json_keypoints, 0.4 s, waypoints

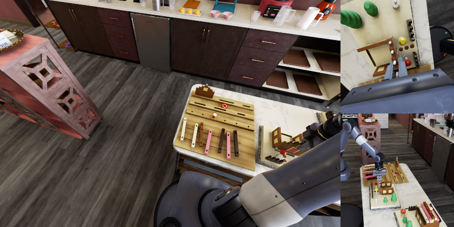R 453 -303 141, 0 0 -100, -100 1 0, 10. Base. Camera 8 179 752, 53 21 -82, 37 -93 0
{"arm": {"points": [453.2, -302.4, 261.1, 467.7, -302.8, 141.0, 437.8, -302.5, 141.1]}, "base": [0.0, 0.0, 0.000]}

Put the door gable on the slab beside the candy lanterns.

{"arm": {"points": [453.4, -301.8, 247.9, 467.0, -302.5, 127.9, 439.2, -302.2, 128.0]}, "base": [-0.1, -0.1, 0.000]}
